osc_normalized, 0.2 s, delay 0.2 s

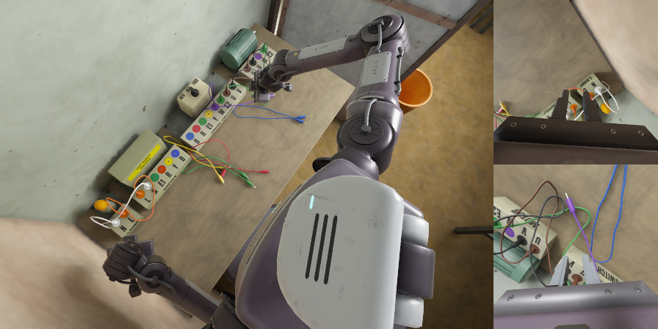R 444 -439 928, 34 -12 -93, -57 76 -31, 24. L 387 248 1051, 21 1 -98, 68 71 15, 24. Base. Camera 173 60 1939, 11 -23 -97, -80 -59 5

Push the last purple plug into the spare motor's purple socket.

[-0.039, -0.034, -0.028, -0.189, 0.296, 0.106, 0.46, 0.000, 0.000, 0.000, 0.000, 0.000, 0.000, 0.57, 0.000, 0.000, 0.000]
